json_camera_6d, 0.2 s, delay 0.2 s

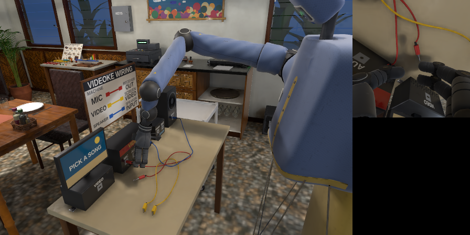R -187 215 1126, -25 90 36, 26 42 -87, 25, tips 0 -25 158, 15 23 160, -15 23 160. Base. Camera 747, -3 -91 -42
{"arm": {"position": [-0.187, 0.215, 1.126], "rotation": [0.932, 0.121, 0.341, 0.262, 0.423, -0.868], "gripper": 0.025, "thumb": [0.000, -0.025, 0.158], "index": [0.015, 0.023, 0.160], "middle": [-0.015, 0.023, 0.160]}, "base": [0.000, 0.000, 0.000]}

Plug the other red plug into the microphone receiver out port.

{"arm": {"position": [-0.170, 0.246, 1.105], "rotation": [0.790, -0.221, 0.572, 0.612, 0.313, -0.726], "gripper": 0.025, "thumb": [0.000, -0.024, 0.158], "index": [0.015, 0.023, 0.160], "middle": [-0.015, 0.023, 0.160]}, "base": [0.000, 0.000, -0.001]}
